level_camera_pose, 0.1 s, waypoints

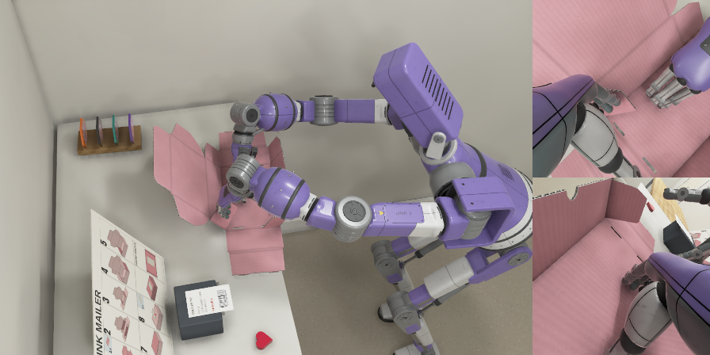R -66 1545 1284, -22 97 -5, 13 -2 -99, 96, tips 15 -12 122, 21 106 124, 4 106 125, -12 107 122. L -46 1464 1140, 47 87 13, 88 -44 -19, 96, tips 15 12 123, 22 -107 124, 4 -106 125, -12 -107 122. Base. Camera 1559, 1 76 65, 100 -1 0
R484886571478597495513498401096t500500500i500500500m500500500r500500500 L489866535547587513588456481096t500500500i500500500m500500500r500500500 B500500500

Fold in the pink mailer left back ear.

R484889571480598495513498401088t504505501i500500501m502497501r500499500 L490852534546588512588456480096i501499500 B501500500
